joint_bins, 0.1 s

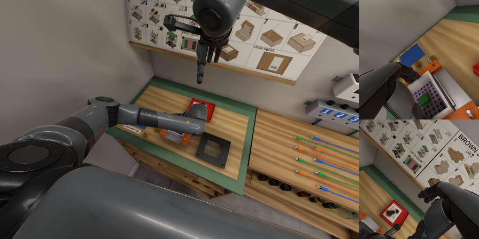R joints 96 44 -62 101 -111 94 -105, 503 49 453, 0 0 -100, 100 0 0, 96, tips 17 -13 122, 29 106 123, 6 107 125, -18 107 121. L joints 49 36 -81 100 43 -109 159, 487 133 74, 0 -1 -100, -13 -99 1, 90, tips 17 6 123, 28 -100 124, 6 -100 125, -14 -43 57. Torso joints 769. Base. Head 16 56. Camera 119 19 712, 54 15 -83, 28 -96 0

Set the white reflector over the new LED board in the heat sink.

128 128 128 128 128 128 128 255 128 128 128 128 128 128 128 128 128 128 128 128 128 128 128 128 128 128 128 240 128 130 128 128 126 128 128 126 128 128 128 128 128 128 128 128 128 128
